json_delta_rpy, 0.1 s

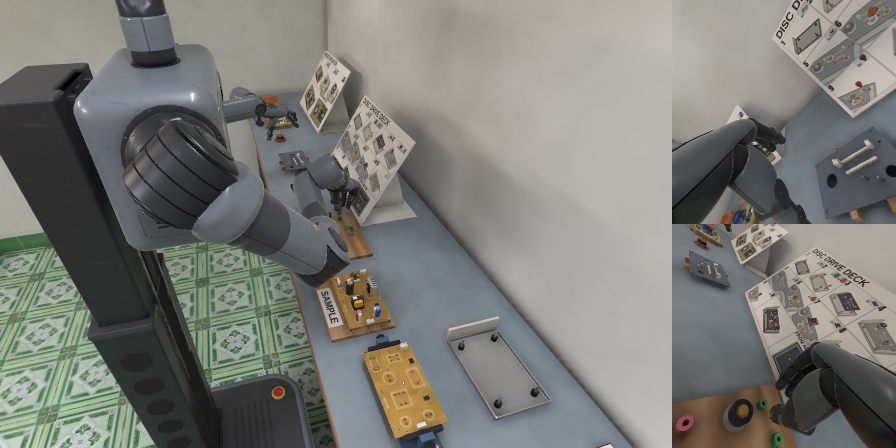R 421 288 66, 5 6 -100, 70 71 8, 19, tips 17 29 124, 25 64 125, 6 65 125, -13 40 67. L 313 752 134, 15 36 -92, -92 -30 -27, 96, tips 17 13 122, 29 -106 123, 6 -107 125, -18 -107 121. Base. Camera 151 -638 714, 21 78 -60, 97 -26 0

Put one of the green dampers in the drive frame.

{"right": {"position": {"x": 0.2, "y": 0.3, "z": -0.4}, "grip": 0.21}}
